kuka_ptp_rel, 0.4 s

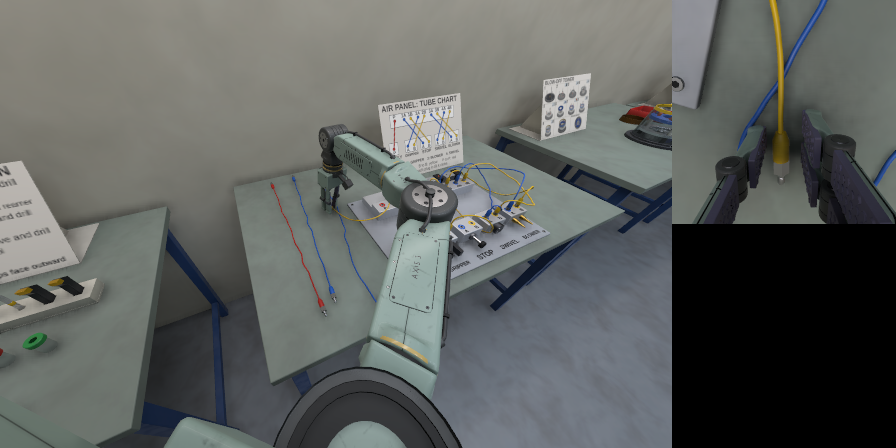R joints 12 97 -93 63 100 -89 -9, 831 231 840, -2 5 -100, -87 50 5, 27. Torso joints 620. Base. Camera 234 24 1353, 69 21 -69, 30 -95 0

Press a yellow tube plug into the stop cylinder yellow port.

PTP_REL {A1 0.07, A2 0.00, A3 0.01, A4 0.13, A5 -0.04, A6 -0.04, A7 -0.10}
GRIP(0.0)
